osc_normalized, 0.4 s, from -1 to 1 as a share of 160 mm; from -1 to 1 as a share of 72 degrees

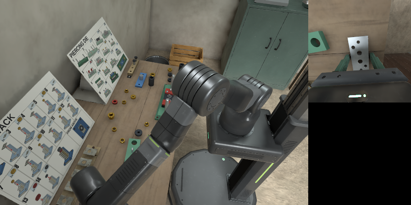R 544 451 15, -1 0 -100, 5 100 0, 64. Base. Camera 381 665 775, 6 -71 -70, -99 -14 6

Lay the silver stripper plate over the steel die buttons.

[0.002, 0.000, -0.006, 0.000, 0.000, 0.000, 0.20, 0.000, 0.000, 0.000]
